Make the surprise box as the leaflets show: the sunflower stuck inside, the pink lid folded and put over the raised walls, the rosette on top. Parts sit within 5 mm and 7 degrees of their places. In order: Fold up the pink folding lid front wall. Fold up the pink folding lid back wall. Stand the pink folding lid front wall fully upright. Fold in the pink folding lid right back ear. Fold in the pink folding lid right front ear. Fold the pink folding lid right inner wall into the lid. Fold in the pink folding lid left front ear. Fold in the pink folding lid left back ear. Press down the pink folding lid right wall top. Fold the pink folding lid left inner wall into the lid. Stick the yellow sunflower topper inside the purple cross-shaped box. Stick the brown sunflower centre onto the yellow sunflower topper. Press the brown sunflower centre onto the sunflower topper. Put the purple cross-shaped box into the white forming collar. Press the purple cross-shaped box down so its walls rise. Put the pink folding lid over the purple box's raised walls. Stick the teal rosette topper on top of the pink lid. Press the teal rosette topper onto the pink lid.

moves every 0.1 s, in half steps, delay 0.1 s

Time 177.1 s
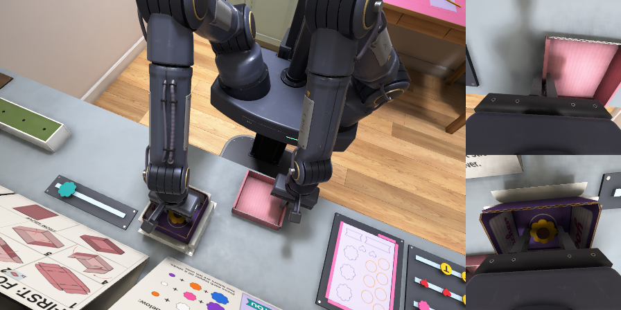C559 R481681310500600500407500537055e484559356 L555683320500600500406500535006e549553353

hold
R501502501
R501502501
hold
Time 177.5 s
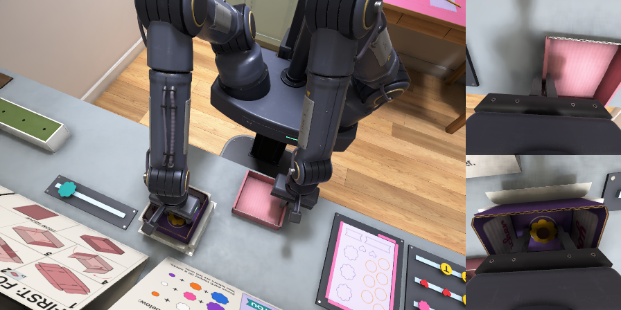C559 R481682310500600500407500537055e484560355 L555683320500600500406500535006e549553353

hold
hold
R501498501500500500510
hold
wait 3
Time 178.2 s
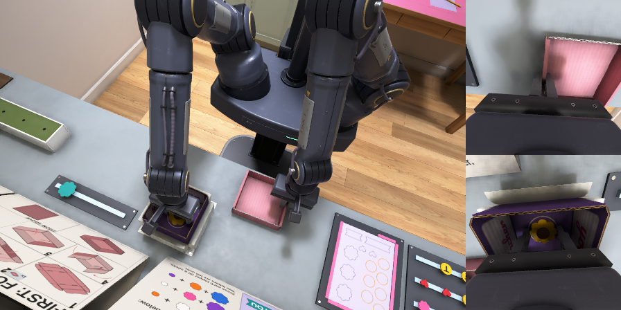C559 R480682310500600500407500537060e484560355 L555683320500600500406500535006e549553353

hold
R501494501
R503486500
R503484500
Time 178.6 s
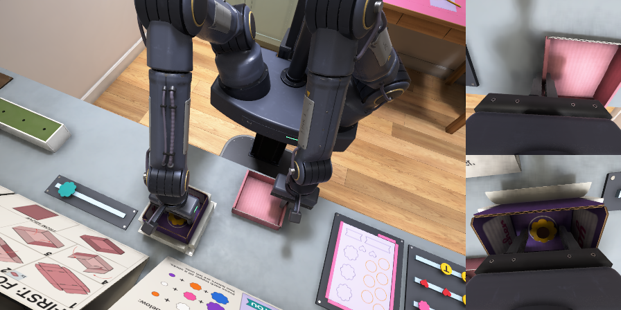C559 R481681310500600500407500537065e484559356 L555683320500600500406500535006e549553353

hold
hold
hold
R500498500500500500471
hold
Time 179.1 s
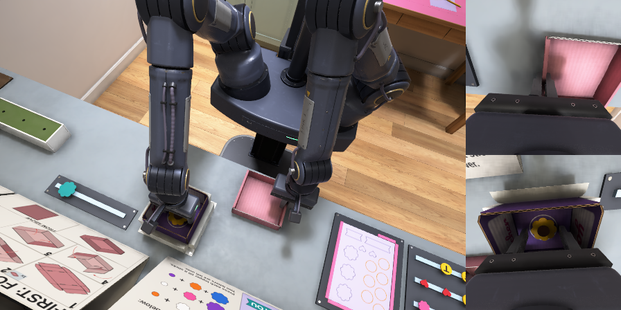C559 R481680310500600500407500537065e484559357 L555683320500600500406500535006e549553353

R501500501
hold
hold
hold
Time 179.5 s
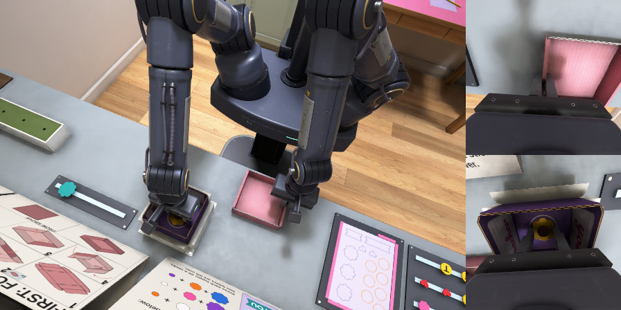C559 R481680310500600500407500537036e484559356 L555683320500600500406500535006e549553353

R501500501
R501504501
R501508501
R500508500
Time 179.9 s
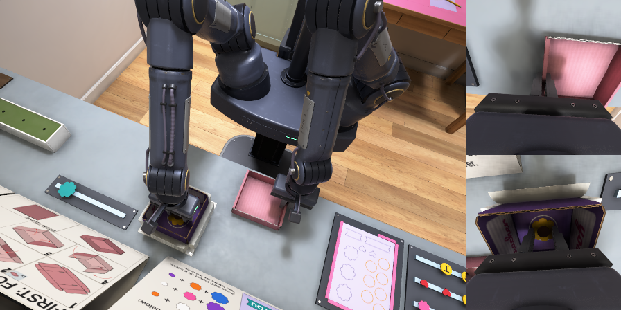C559 R481681310500600500407500537036e484559356 L555683320500600500406500535006e549553353

R501506501
hold
hold
R501486501
R501468501
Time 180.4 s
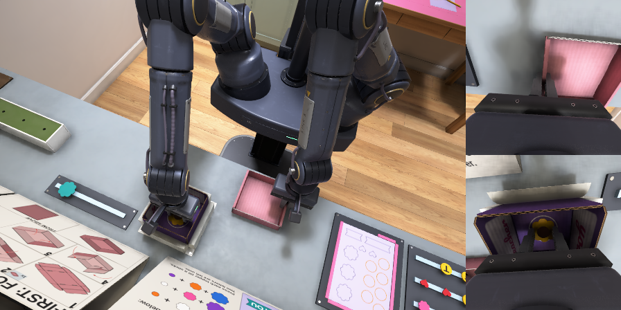C559 R481681310500600500407500537036e484559356 L555683320500600500406500535006e549553353

R501472501
hold
hold
hold
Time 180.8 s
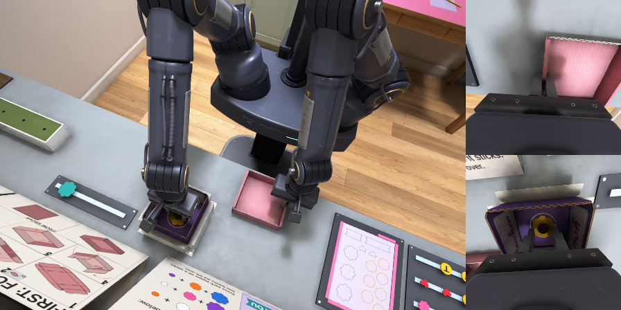C559 R480677310500600500407500537036e484557358 L555683320500600500406500535006e549553353

R503462500500502500520 L501486501
R503426500 L501468501
R503412503 L501458504
R503422506499498499500 L503458503
